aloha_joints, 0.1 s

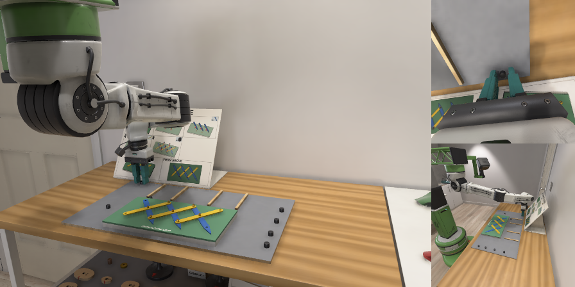R joints 1 80 -99 53 -93 77 -132, 867 300 24, 0 0 -100, -8 100 0, 25. Torso joints 415. Base. Camera -76 -484 461, 87 43 -25, 44 -90 -4
[0.025, 1.393, -1.723, 0.927, -1.624, 1.341, -2.295, 0.27, 0.415, 0.000, 0.000, 0.000]

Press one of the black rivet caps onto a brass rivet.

[0.025, 1.393, -1.723, 0.927, -1.624, 1.341, -2.295, 0.00, 0.415, 0.000, 0.000, 0.000]
